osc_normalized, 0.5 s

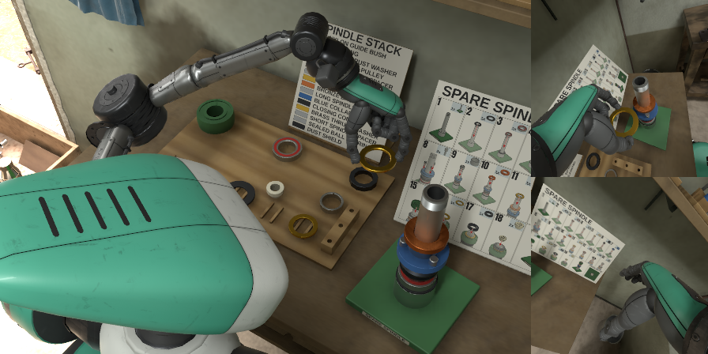R 466 -406 405, 2 0 -100, 100 3 2, 96, tips 15 -12 123, 21 106 124, 4 106 125, -13 107 122, -28 104 102. L 495 -22 313, -25 -21 -95, -61 79 -1, 36, tips 15 -12 124, 15 -80 125, 6 -45 63, -10 -43 56, -22 -42 50. Base. Camera -149 -341 1050, 51 44 -74, 61 -79 -5

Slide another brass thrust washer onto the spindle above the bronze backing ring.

[0.000, 0.000, 0.000, 0.000, 0.000, 0.000, -1.00, 0.000, 0.000, 0.000, 0.000, 0.000, 0.000, 0.000, 0.000, 0.000, 0.000, 0.000, 0.000, 0.000, 0.000, 0.000, -0.041, -0.573, 0.075, 0.002, -0.009, 0.070, 0.57, 0.000, 0.000, 0.000, 0.000, 0.000, 0.000, 0.000, 0.000, 0.000, 0.000, 0.000, 0.000, 0.000, 0.000, 0.000, 0.000, 0.000, 0.000]
